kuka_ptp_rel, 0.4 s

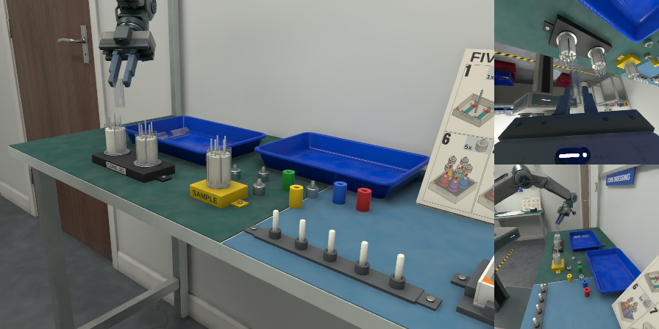R joints -19 61 31 66 148 -107 2, 502 246 181, -43 -57 -70, 77 -64 4, 21. Torso joints 572. Base. Camera 210 -678 304, 53 79 -31, 83 -56 2

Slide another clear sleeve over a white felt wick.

PTP_REL {A1 -0.11, A2 0.49, A3 -0.04, A4 -0.46, A5 0.08, A6 -0.42, A7 -0.08}
GRIP(19.1)
